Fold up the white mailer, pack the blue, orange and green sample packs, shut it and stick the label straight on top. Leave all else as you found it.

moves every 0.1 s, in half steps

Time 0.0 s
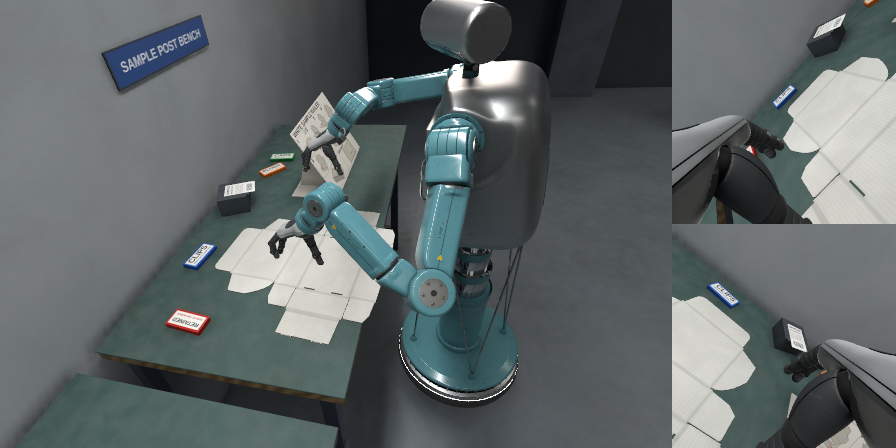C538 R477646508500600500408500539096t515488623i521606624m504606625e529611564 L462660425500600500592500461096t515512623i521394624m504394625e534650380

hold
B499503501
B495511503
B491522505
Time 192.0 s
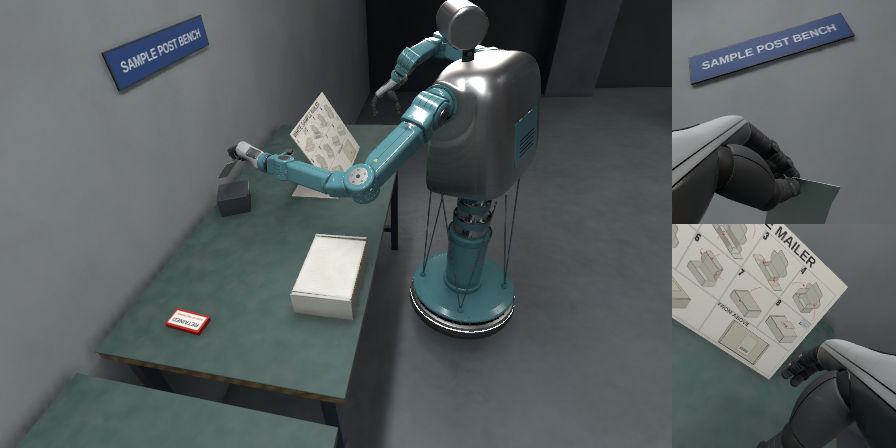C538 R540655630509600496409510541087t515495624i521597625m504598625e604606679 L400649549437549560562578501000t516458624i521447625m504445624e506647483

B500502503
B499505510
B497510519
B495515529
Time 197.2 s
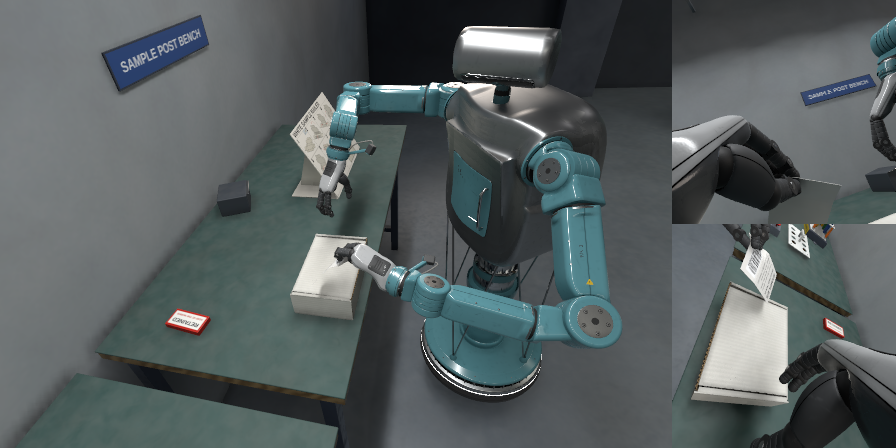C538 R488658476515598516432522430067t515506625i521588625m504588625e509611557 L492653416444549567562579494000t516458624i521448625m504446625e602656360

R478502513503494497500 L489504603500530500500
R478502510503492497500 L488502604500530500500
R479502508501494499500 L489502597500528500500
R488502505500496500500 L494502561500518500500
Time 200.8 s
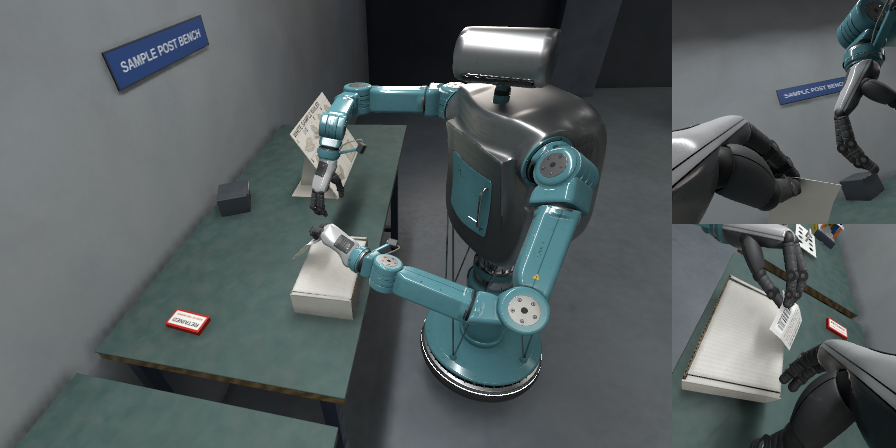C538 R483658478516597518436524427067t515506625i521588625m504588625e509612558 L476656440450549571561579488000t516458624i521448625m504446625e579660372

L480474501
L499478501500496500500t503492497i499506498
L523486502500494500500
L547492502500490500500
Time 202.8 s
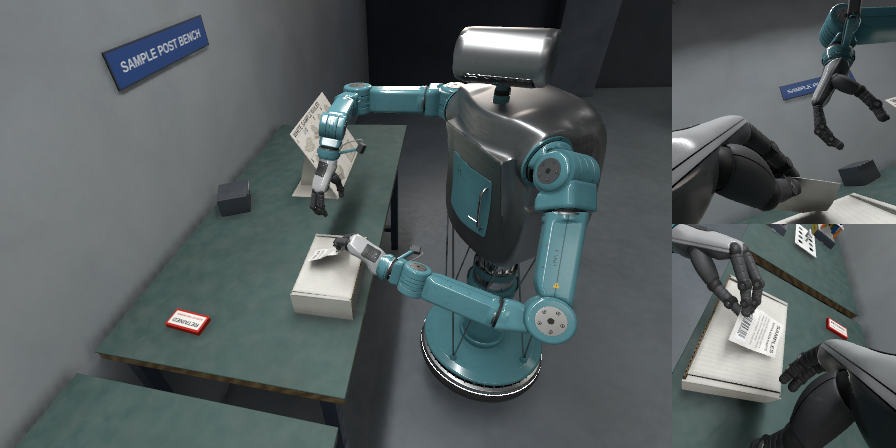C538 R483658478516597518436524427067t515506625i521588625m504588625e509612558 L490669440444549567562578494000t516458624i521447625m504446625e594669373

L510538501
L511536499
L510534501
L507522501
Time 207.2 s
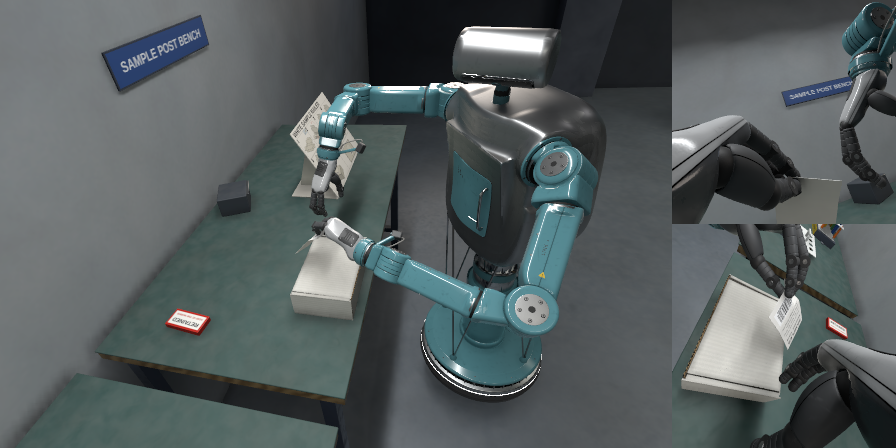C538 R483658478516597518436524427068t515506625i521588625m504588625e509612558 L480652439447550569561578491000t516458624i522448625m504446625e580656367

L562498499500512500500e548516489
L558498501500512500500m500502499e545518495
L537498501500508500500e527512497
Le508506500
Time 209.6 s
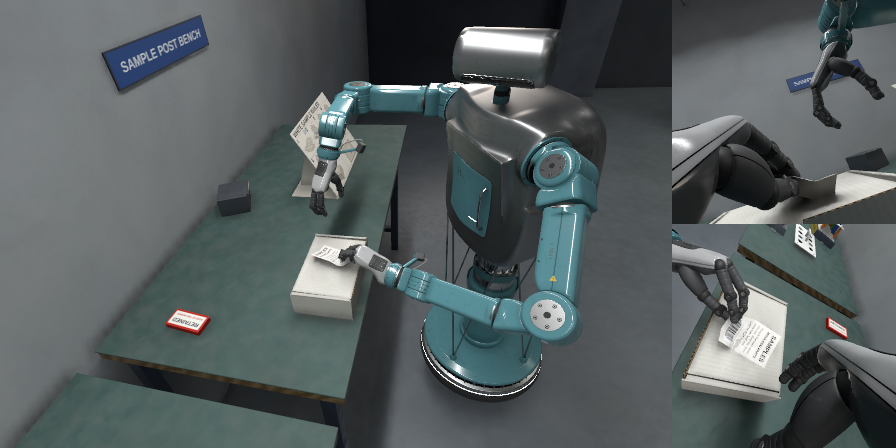C538 R483658478516597518436524427068t515506625i521588625m504588625e509611558 L492677439439550562562578499000t515457624i521447626m504447625e589657363

R498504496
R495516469
R491532441
R489540426
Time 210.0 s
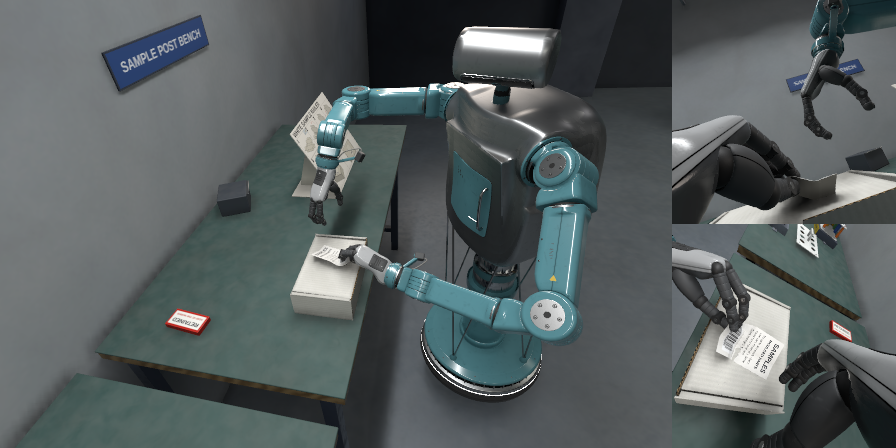C538 R482661472516597518436524427068t515506625i521588625m504588625e507612552 L492677439439550562562578498000t515457624i521447626m504447625e589657363

R489542426
R490542433
R492542440
R496540456
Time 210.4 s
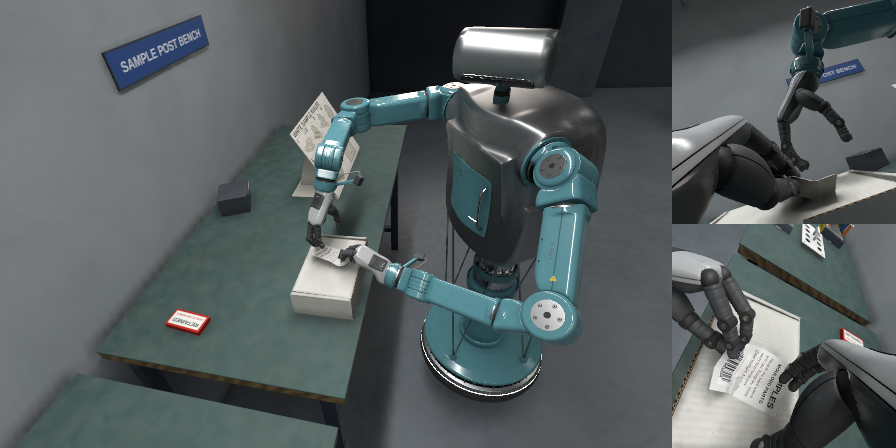C538 R480671456516597518436525427068t515506625i521588625m504588625e506617537 L492677439439550562562578499000t515457624i521447626m504447625e589657363

R499536477
R500530492 L500500500
R500526497e501506499
R500518500
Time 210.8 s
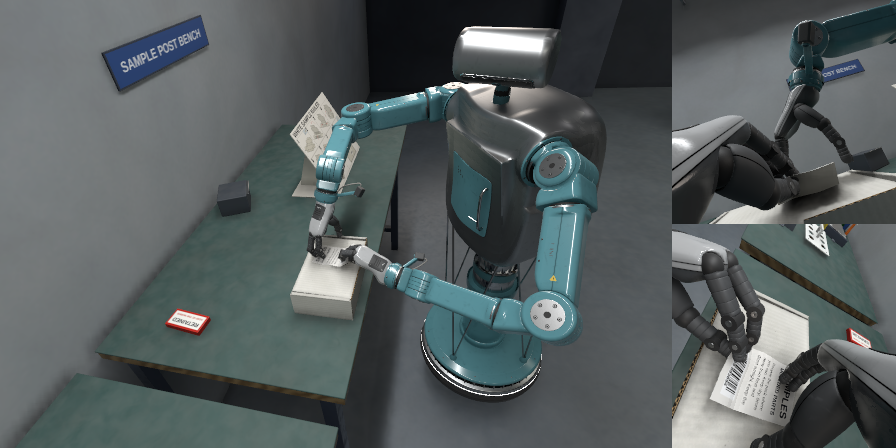C538 R480677454516597518436524427068t515506625i521588625m504588625e507620534 L492677439439550562562578499000t515458624i522447626m504447625e589657363

Ri500501500
hold
hold
L500500503500496500500t502493498i499506498
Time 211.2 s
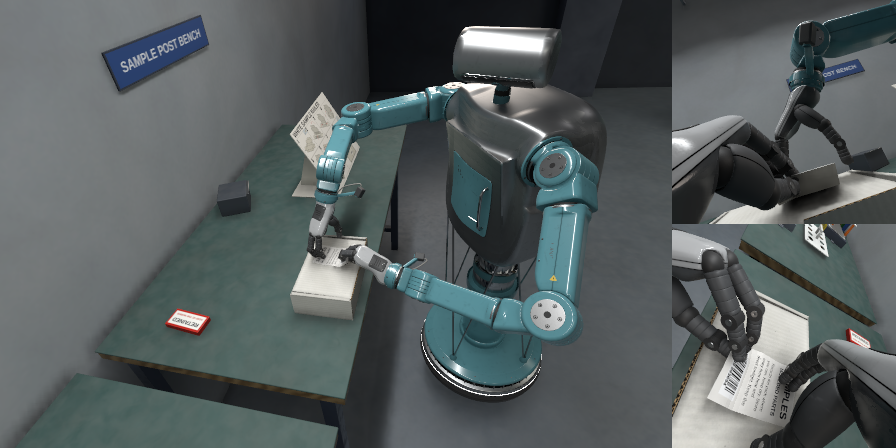C538 R480677454515597517436523427067t515506625i521587625m504588625e507620534 L492677439439550562562578499000t515458624i521447626m504447625e589657363

R500502500i500502500m500501501 L503500505500492500500
Ri500503500 L503500508500490500500i499506497
L502500510500490500500t503492498i499507497
L503500511500490500500t503491497i499508497
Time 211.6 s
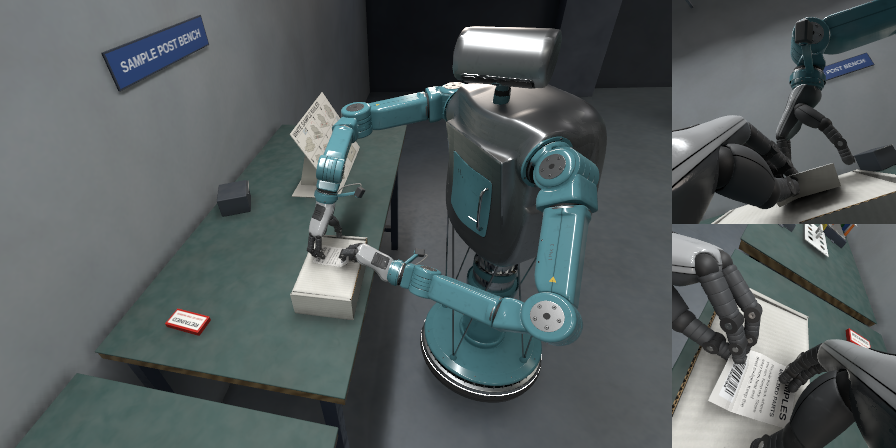C538 R480677454515597518436523427067t515506625i521588626m504588625e507620534 L493676439434550557562578504000t514457624i521447625m504447625e590658364

L505500512500490500500
L503502511500492500500
L502502510500494500500
L502502507
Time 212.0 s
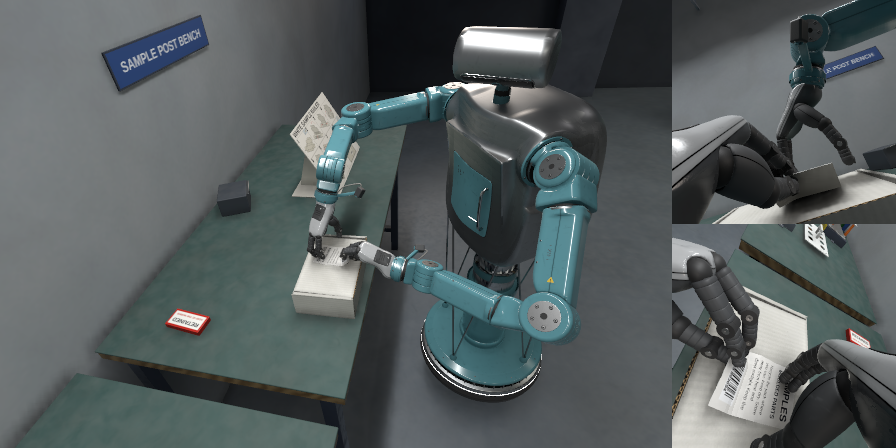C538 R480677454515597518436523427067t515506625i521589626m504587625e507620534 L493676440431549553562578507000t514456624i521447626m504447625e590659365

Rm499502501
hold
Rm499503500
R499500504m500503500 L500500503500504500500
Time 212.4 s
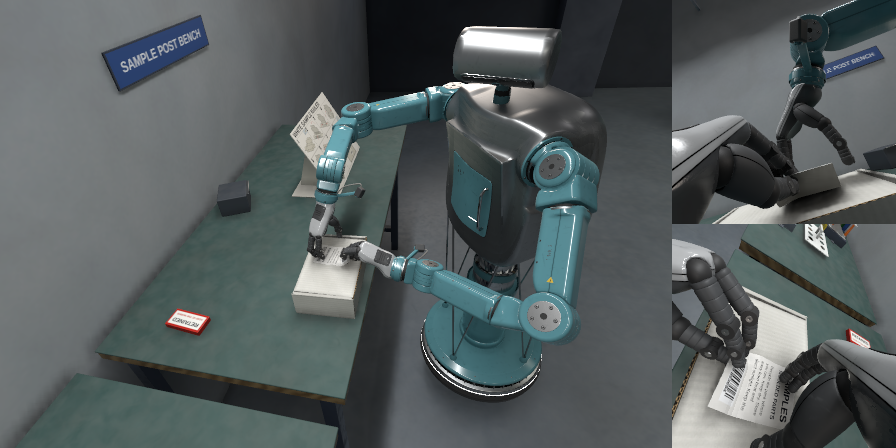C538 R480677454515597518436523427068t515506625i521589625m504587626e507620534 L493676440431549553562578507000t514456624i521447626m504447625e590660365

R498486509 L496498496501516501500
R496468513i499499500 L489494485501524501500
R500456524i500499500 L485486487499520499500
R502454540m500499500 L481474497
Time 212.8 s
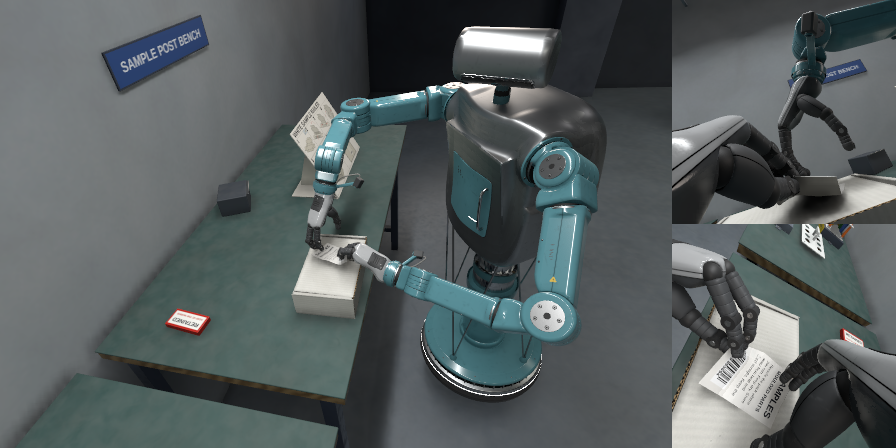C538 R479672457516597518436524427069t515506625i521589625m504590626e506617537 L492675439438549561562579499000t515456624i521447626m504447625e590658364

R508452560 L479464505
R512452577 L481464510
R515452586 L479466508
R516456578e514474574 L479470508
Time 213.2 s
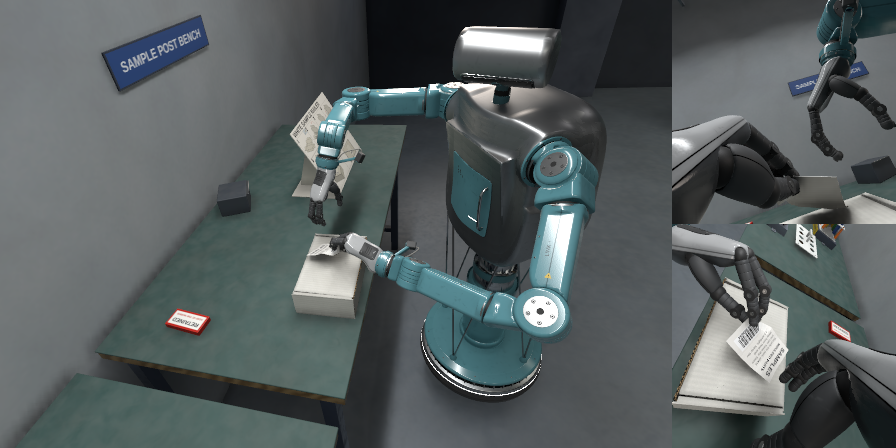C538 R482661474515597518436523427069t515506625i521589625m504589626e507613552 L487667441439549562562579499000t515456624i521447626m504447625e585655364

R510472549 L476472508
L476474508
R499500501 L475474507
L475474507
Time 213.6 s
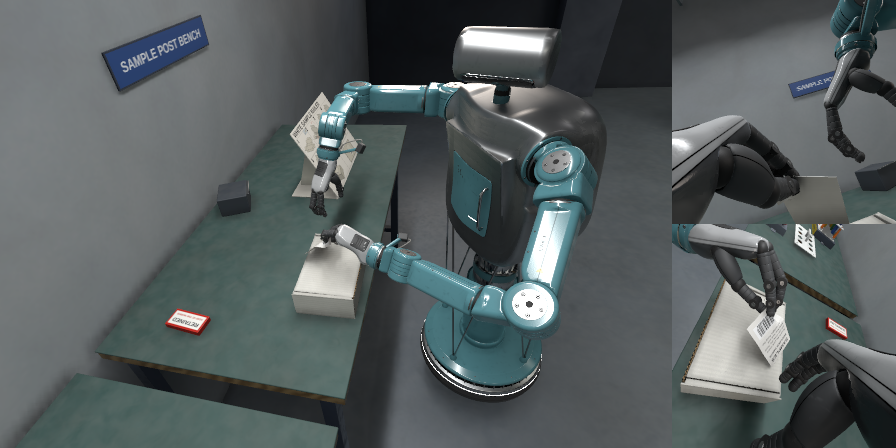C538 R483658478516597518436524427069t515506625i521589625m504589626e509611558 L481661443439549562562578499000t515456624i521447626m504447625e579651364

L476472508
L478472510
L478470507
L482472505501500499500
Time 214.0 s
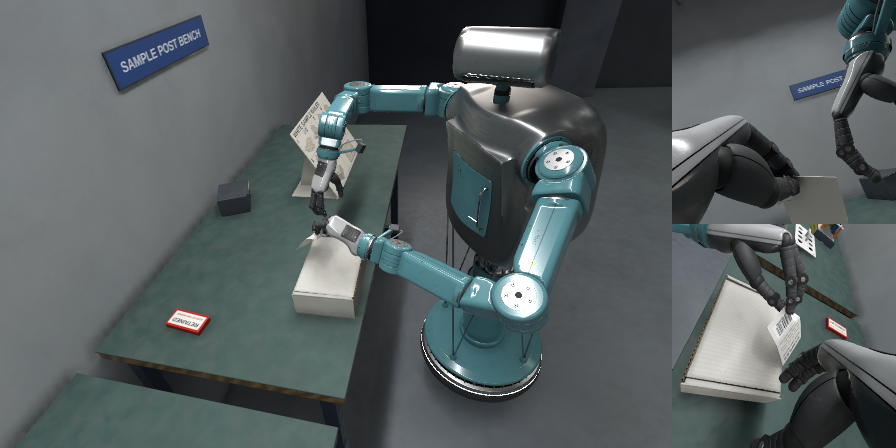C538 R483658478516597518436524427069t515506625i521589625m504589626e509611558 L477655444439549562562578499000t515456624i521447626m504447625e574646365

L500478497511496494500
L519484490518492489500
L537488482525488484500
L548492479529486483500
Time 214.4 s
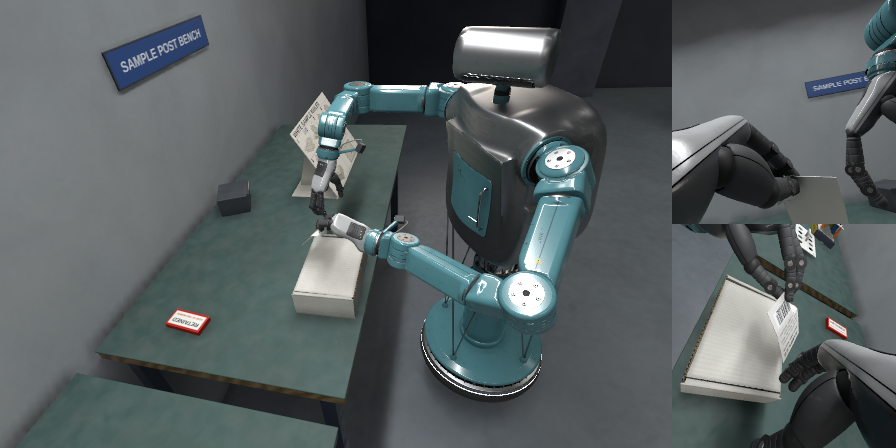C538 R483658478516597518436524427069t515506625i521589625m504589626e509611558 L482651442439546565568572514000t515456624i521447626m504447625e575643362

L553496477532486483500
L548494479530488484500
L530496487518492489500
L510498495507498495500
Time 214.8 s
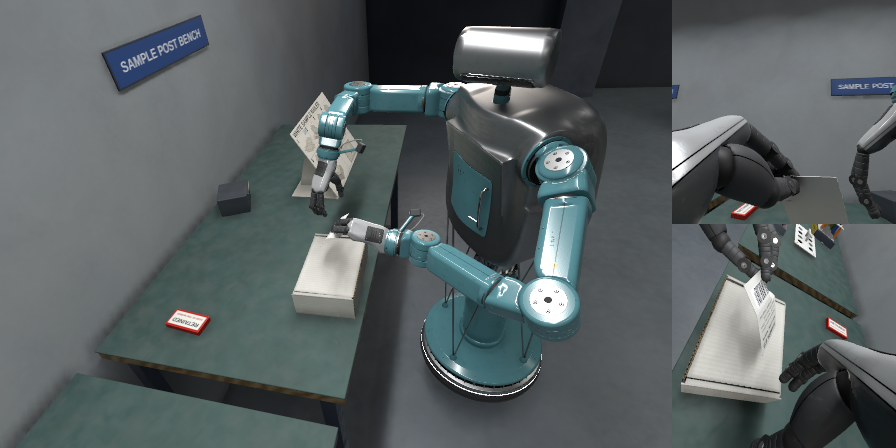C538 R483658478516597518436524427069t515506625i521589625m504589626e509611558 L490650438438541567573561531000t515456624i521447626m504447625e583643358

R500500500
L500502500
hold
hold
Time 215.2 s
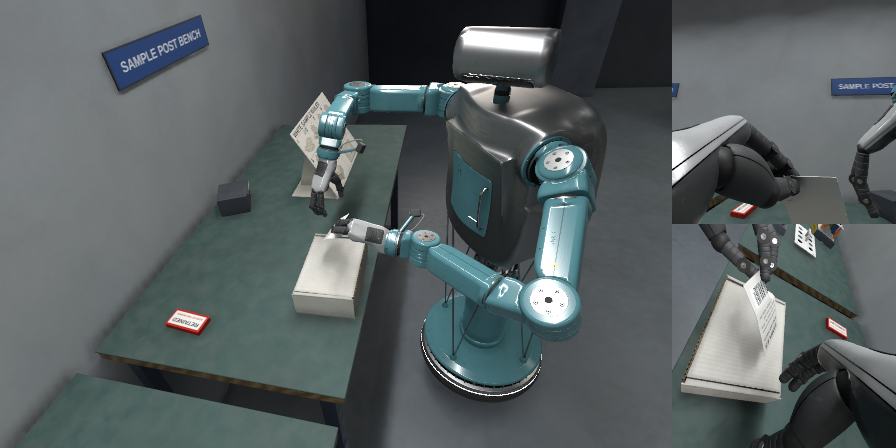C538 R483658478516597518436524427069t515506625i521589625m504589626e509611558 L490650438438540568573561531000t515456624i521447626m504447625e583643358

hold
L496510504496490502500
L493520507492478503500
L491528510489474503500
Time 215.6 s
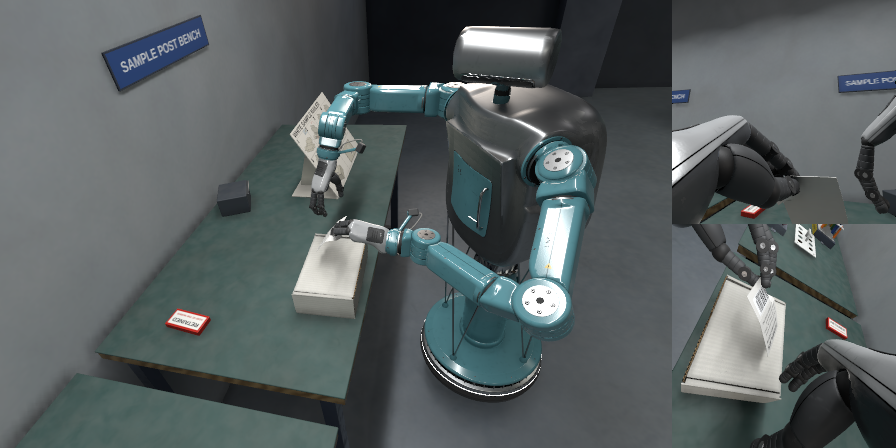C538 R483658478516597518436524427069t515506625i521589625m504589626e509611558 L489653439431542560569563535000t515456624i521447626m504447625e581645360

L489528509489474503500
L489528509490474502500
L492526509492476503500
L495516506495486503500
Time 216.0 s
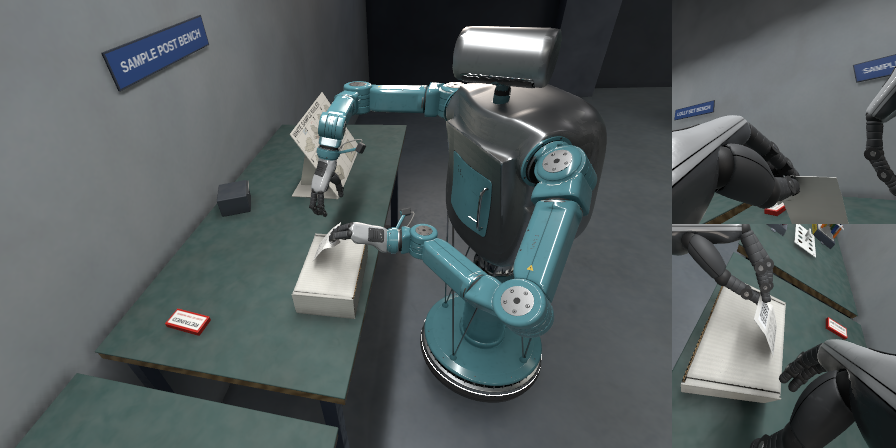C538 R483658478516597518436524427069t515506625i521589625m504589626e509611558 L486659440422544544561567542000t515456624i521447626m504447625e576652367

hold
hold
hold
L500514500500498500500
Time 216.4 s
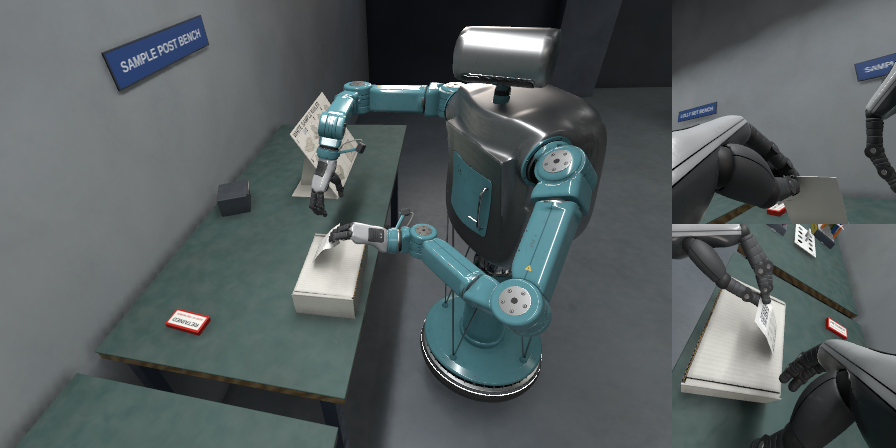C538 R483658478516597518436524427069t515506625i521589625m504589626e509611558 L486659440421543543560568542000t515456624i521447626m504447625e576652368

L500528500
L503536500500498500500
L508534500500498500500
L513534498
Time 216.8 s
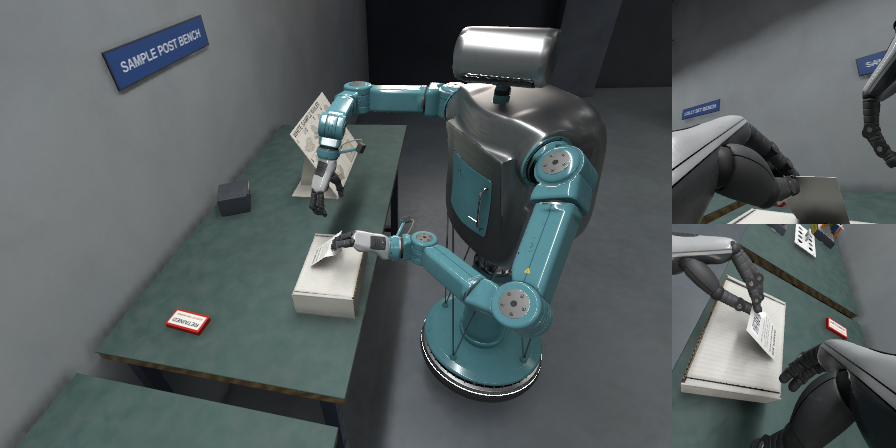C538 R483658478516597518436524427069t515506625i521589625m504589626e509611558 L487666440420543542560568543000t515456624i521447626m504447625e577656369

L514532496
L515532498
L517530496
L518530495
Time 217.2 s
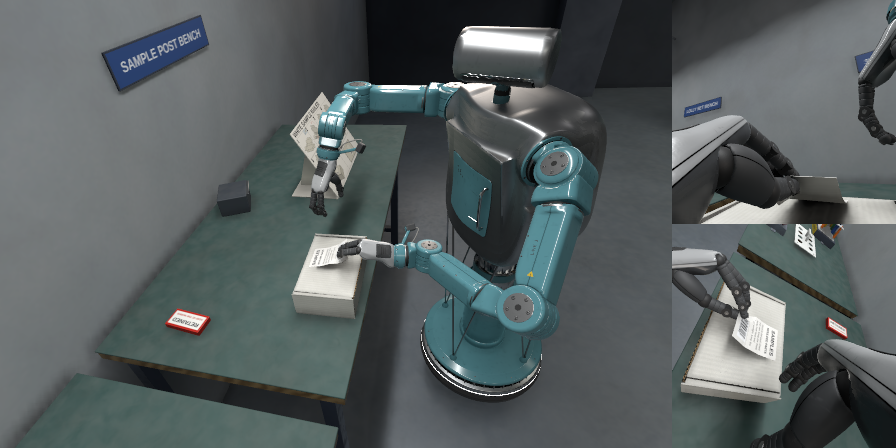C538 R483658478516597518436524427069t515506625i521589625m504589626e509611558 L490672440420543542560568543000t515456624i521447626m504447625e581659369

L517528496
L511518499
hold
hold
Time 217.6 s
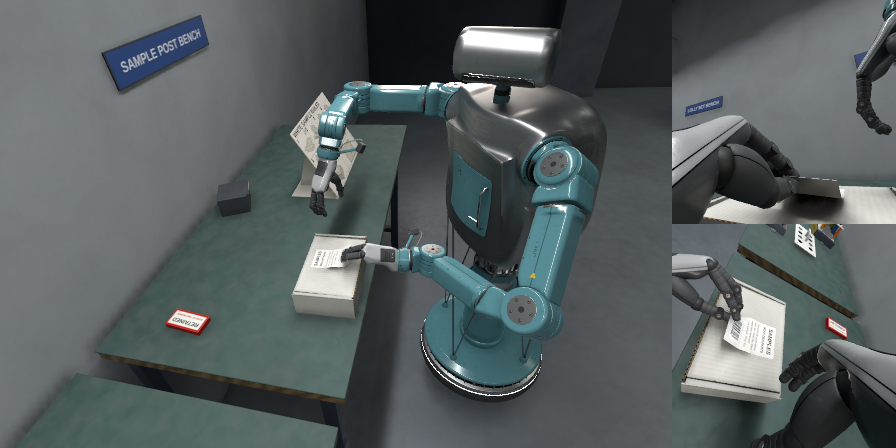C538 R483658478516597518436524427069t515506625i521589625m504589626e509611558 L493676439420543542559568543000t515456624i521447626m504446625e583660369

hold
R494516468
R488532436500498500500
R485540420
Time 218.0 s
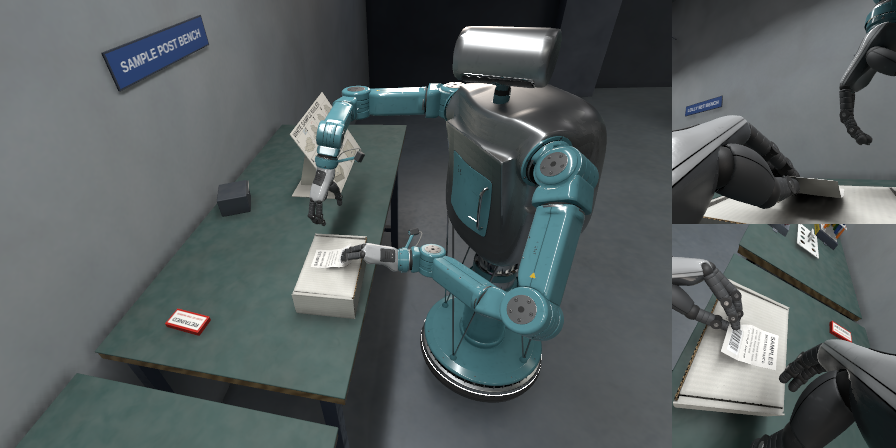C538 R481662470516597518437524427069t515506625i521589625m504589626e507612551 L493676439420543542559568543000t515456624i521447626m504446625e583660369

R487540421500498500500
R490542427
R492544434499498501500
R496542453
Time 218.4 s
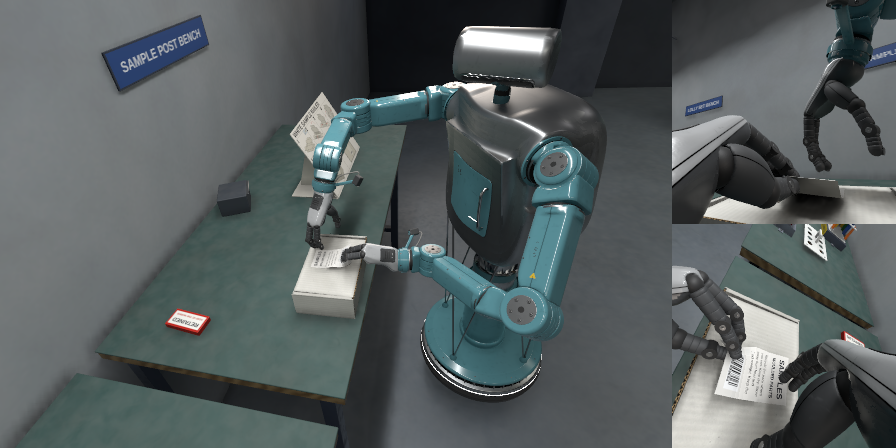C538 R479671455516597519438525426069t515506625i521589625m504589626e506617535 L493676439420543542560568543000t515456624i521447626m504446625e583660369

R497538473
R499532489e501510487
R500528497
R500516500
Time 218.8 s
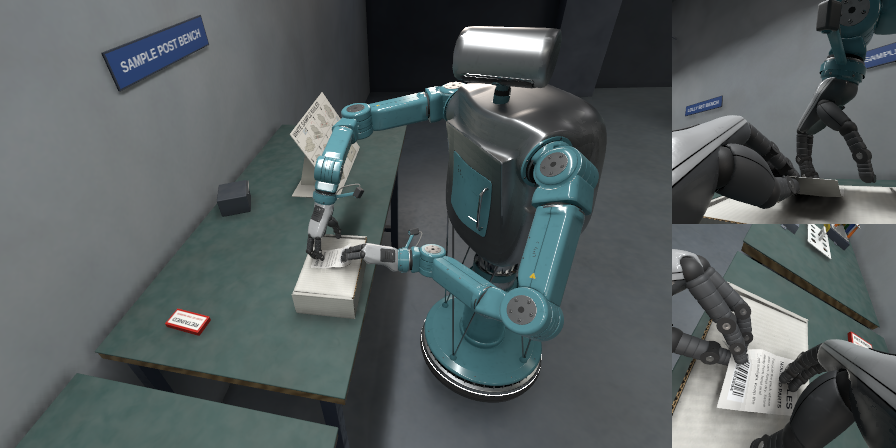C538 R479677452515597518437524426068t515506625i521588625m504588625e507620532 L493676439420543542560568543000t515456624i521447626m504446625e583660369

hold
hold
Lt502494498i500506497
Lt501498499i500502499m500501500
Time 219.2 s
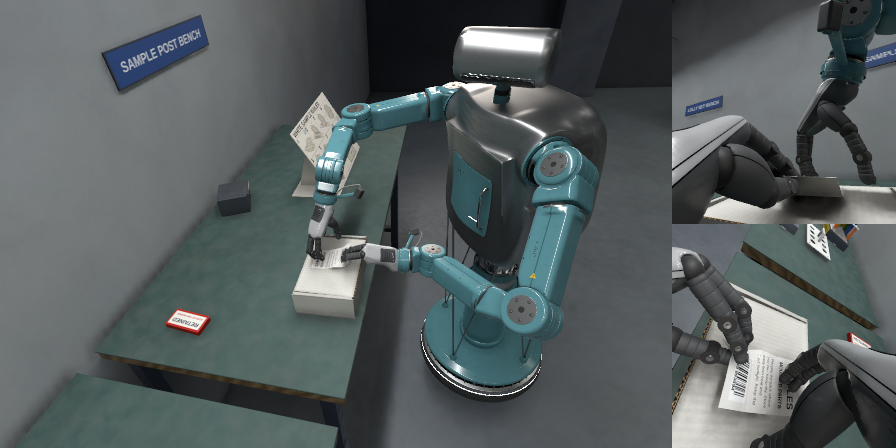C538 R479677452515597518437523426068t515506625i521588625m504588625e507620532 L493676439420543542560568543000t515456624i521447625m504446625e583660369

Rm501501500 Lt500501500i500499500m500499500
Lt500501500i500499500m500498500
Lt500502500i500498500m500498500
Lt500503500i500497500m500497500
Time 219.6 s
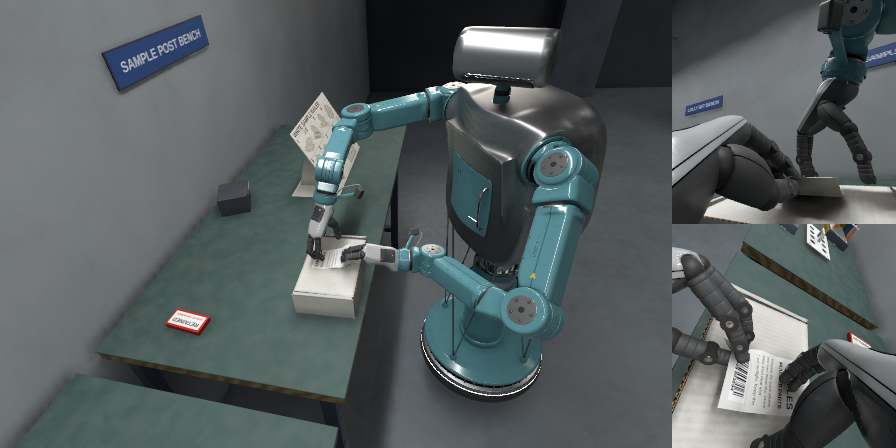C538 R479677452515597518437523426068t515506625i521588625m504588625e507620532 L493676439420544542560568543000t515458624i521446625m504444625e583660369

Lt500507500i500494500m500495500
Lt501514500i500491500m500491500
L500500500t501515501m500494500
Lt502513501
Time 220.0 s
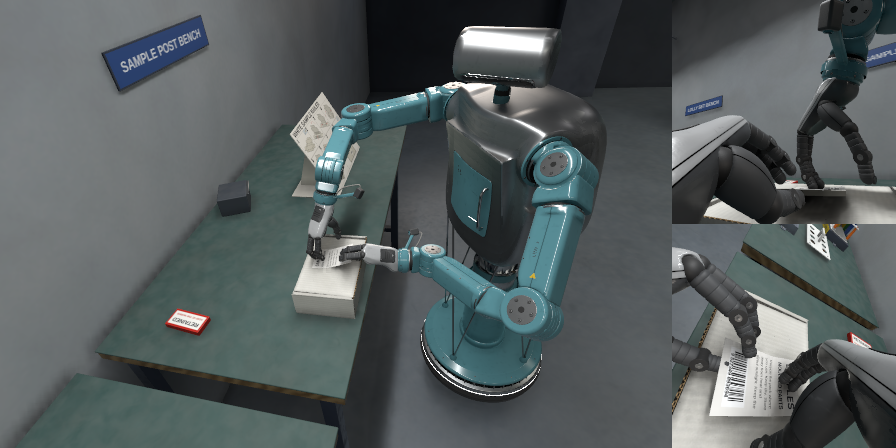C538 R479677452515597518437523426067t515506625i521587625m505588625e507620532 L492676439420544542560568543020t515471624i521437625m504436625e583660369

Ri499501500 Lt501508500
Rm499502501 Lt501505500
Lt501502500
Lt501500500
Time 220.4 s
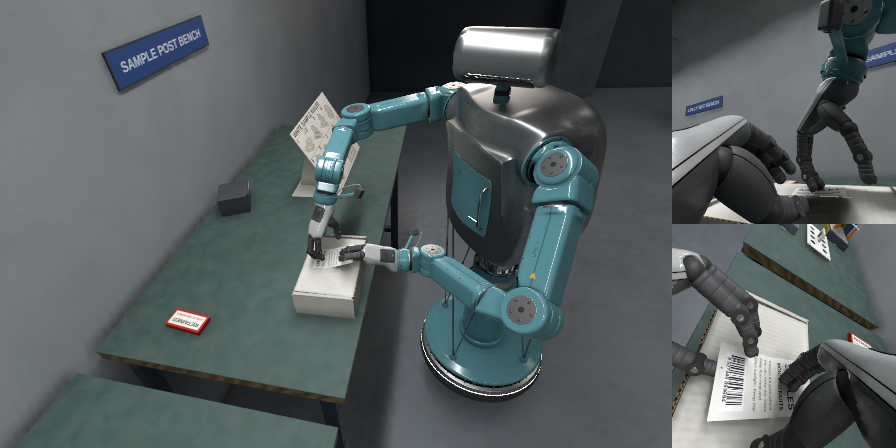C538 R479677452515597518437523425067t515506625i521587626m504588625e507620532 L492676439420543542559568543025t515476624i521436625m504436625e583660369

Ri500502500 Lt501499500
Lt501498501
L504498496t501497501
R499506501501498499500 L509496490t501497501
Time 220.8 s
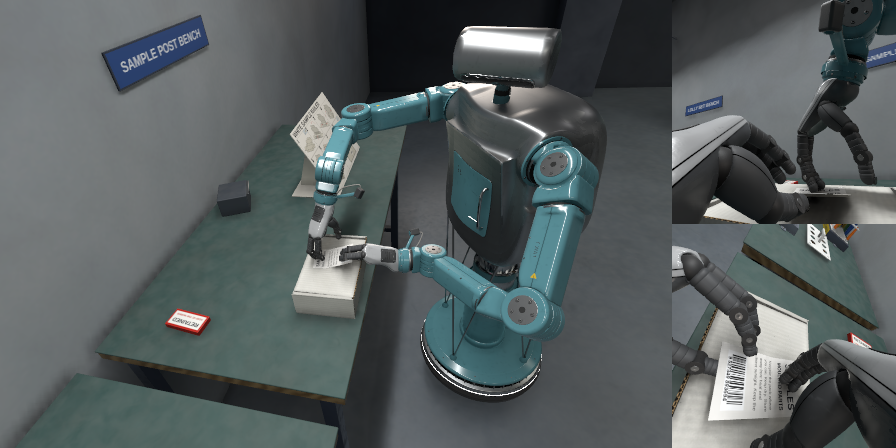C538 R479677452515597518437523425067t515506625i521588626m504588625e507620532 L493676439420543542560568543024t516475625i521436625m504436625e583660369

L519494485t500496500
R500504503503498500500i501501499m500503500 L530494481
R499504504503498500500 L537490479t500498499
R499504501501498499500m500504500 L537484474
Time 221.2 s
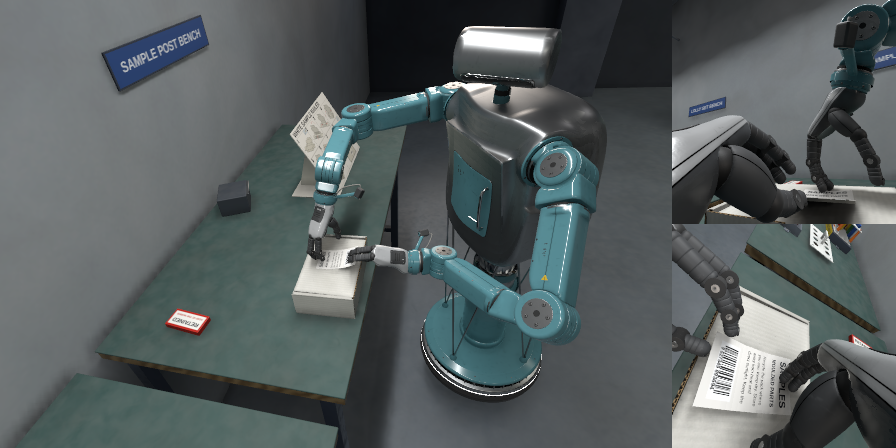C538 R479677452514597518439523424068t515506625i522589625m504588625e507620532 L499674435420544542560568543020t516471625i521436625m504436625e588658365

R499504501501498499500 L528470463t499500500e528464463
R501504501501498499500i499499501 L518458449
R518504498m499504501 L503450436
R539504495 L493448424
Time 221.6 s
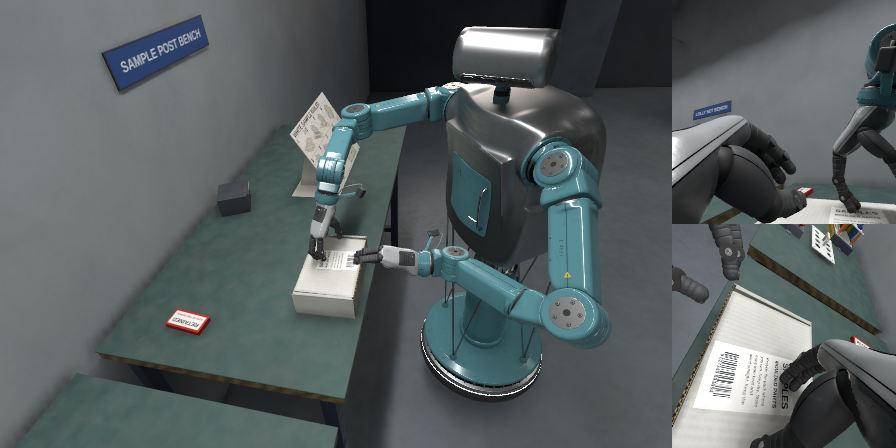C538 R480677452514597518440523424069t515506625i521589625m504589625e507621532 L502666425420544542560568543020t515471625i521436625m504436625e595649357

R552506493 L487446419
R555506493 L485444417
R553506494m501500501 L485444417
R552506496 L485448420
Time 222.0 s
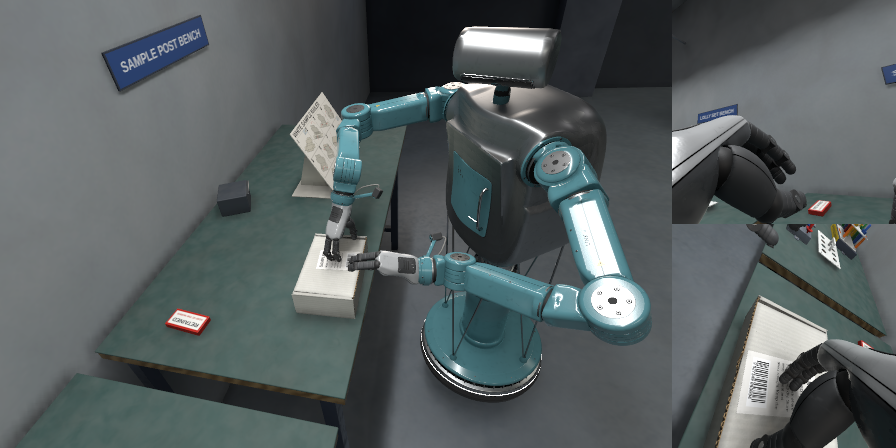C538 R492678450514597518440523424069t515506625i521588626m503591626e507621533 L499653405420544542560567543020t515471625i521436625m504436625e603636350

R546506506e499494510 L491466447
R537506519m502499500
R521504519
R507504501m501498500
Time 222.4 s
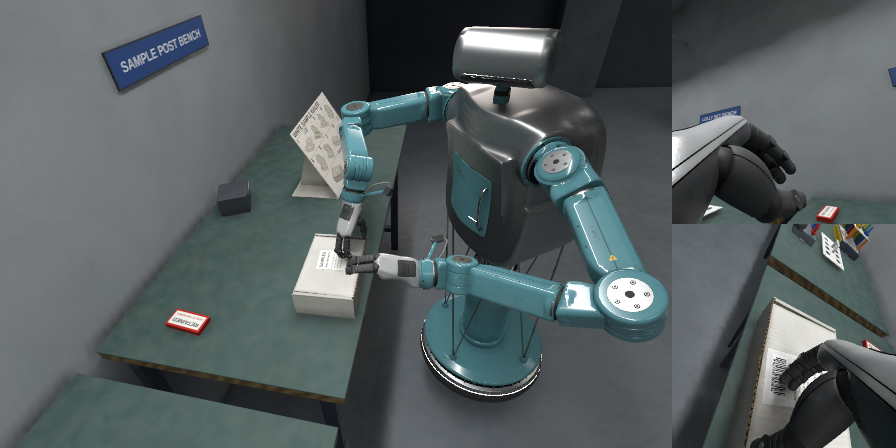C538 R498678452514597518440523424068t515506625i521588626m505590625e507620535 L499650401420544542560568543020t515471625i521436625m504436625e607631348

R497504473
R490504451
R478502456
R465502477i501501500 L499500499
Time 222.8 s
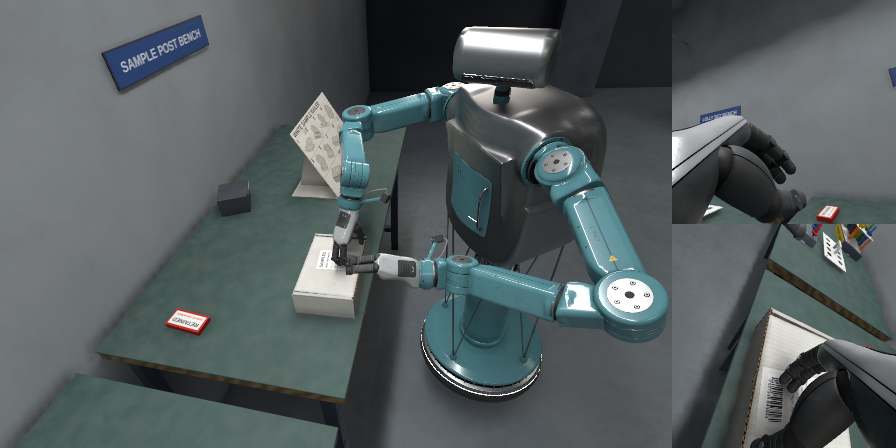C538 R495678444515597519440524424066t515506625i521587626m505587625e507620528 L499650401420544542560568543020t515471625i521436625m504436625e607631348

R466502508
R479502535m499503500
R495504554
R501504562
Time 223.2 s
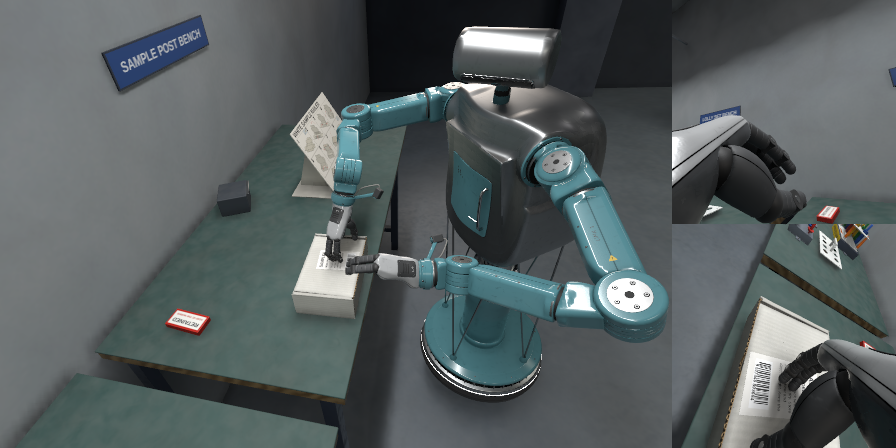C538 R492678451514597518440523423068t515506625i522588626m504589625e507621533 L498650401420543542560568543020t515471625i521436625m504436625e607631348

R487504553
R469502534i499501500e499494526
R465504501e499494489
R470504471
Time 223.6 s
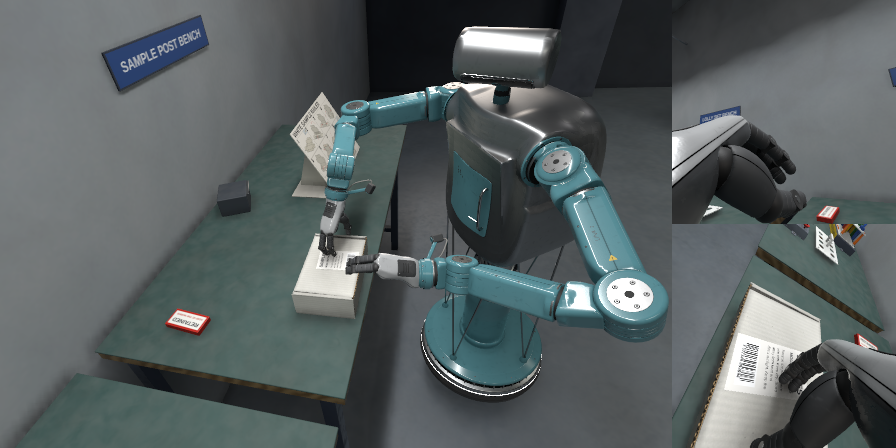C538 R486678455515597518440523423067t515506625i521587626m504588625e506620538 L498650401420543542560568543020t515471625i521436625m504436625e607631348

R479504449
R481504443i500502499
R472504462i500503499
R460504488
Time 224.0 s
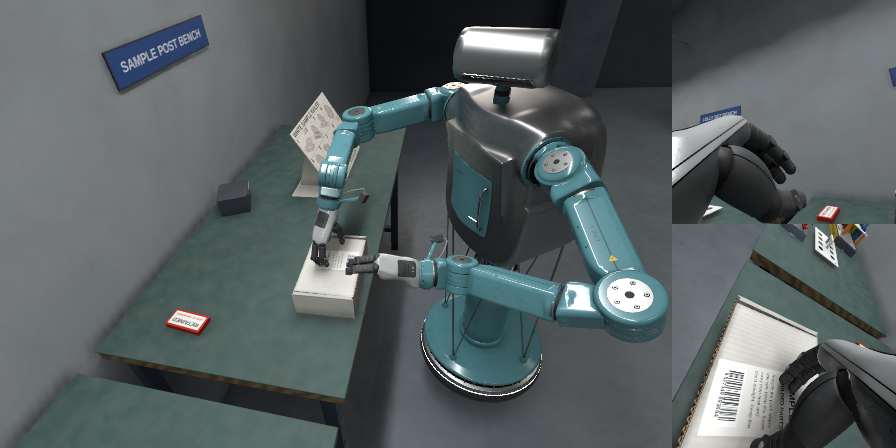C538 R481677446515597519440524424067t515506625i521588625m504587625e507621527 L499650401420544542560568543020t515471625i521436625m504436625e607631348

R467504522m500503501
R487504547
R502504564
R508506566e495494565
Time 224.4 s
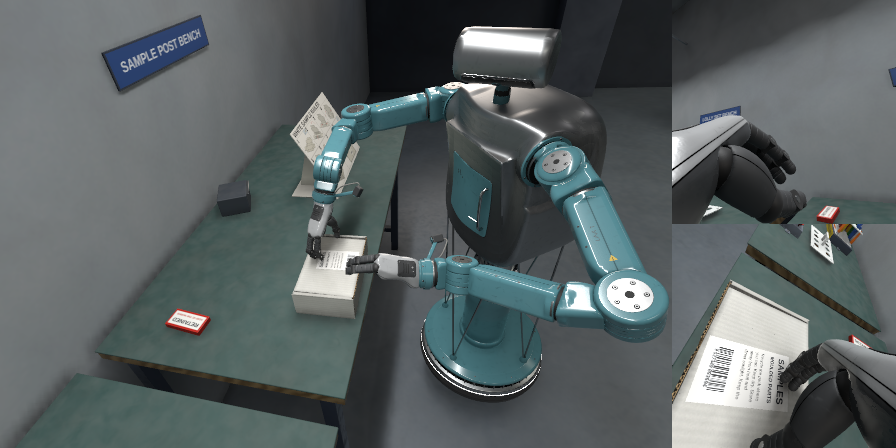C538 R479677455514597518440523423069t515506625i521590625m504590625e507621533 L498650401420543542560568543020t515471625i521436625m504436625e607631348

R505506545i500499501
R503506521
hold
Rm499499501
R500504506
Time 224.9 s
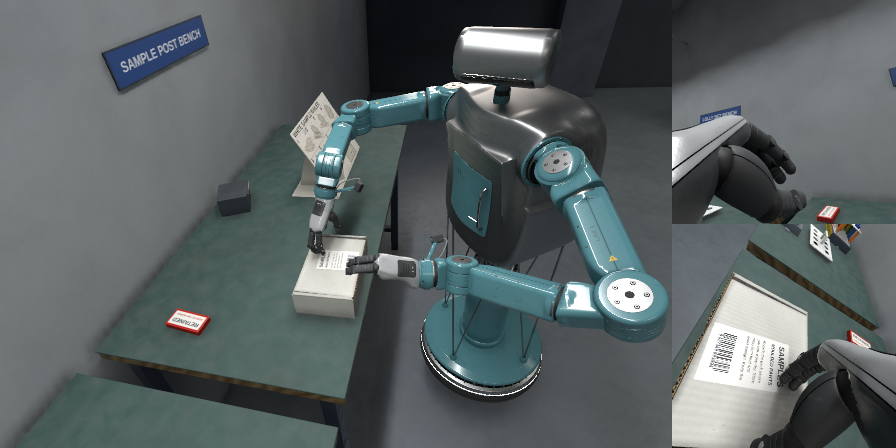C538 R479677459514597518440523423069t515506625i521589626m504590625e506620539 L498650401420543542560568543020t515471625i521436625m504436625e607631348

R502484510
R505460518m499498500
R518442534m500499500
R533438553
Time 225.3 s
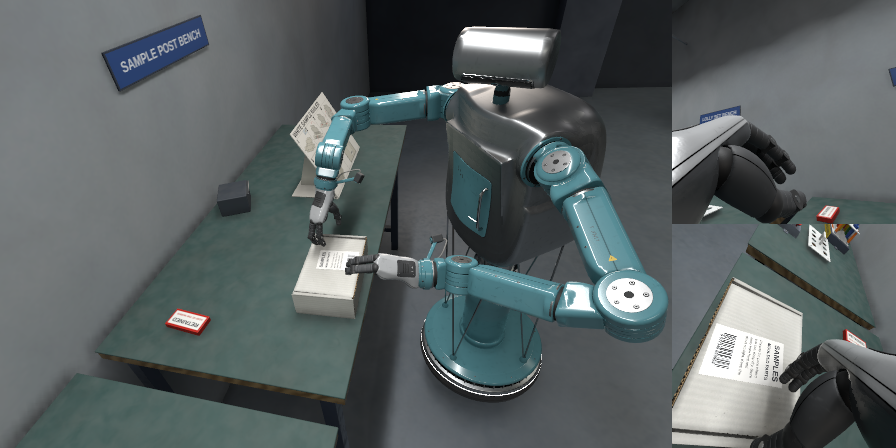C538 R481670463515597519440524424068t515506625i521589626m503589626e506617543 L498650401420543542560568543020t515471625i521436625m504436625e607631348

R541438566m501500500
R544438571
R544438571
R544440568
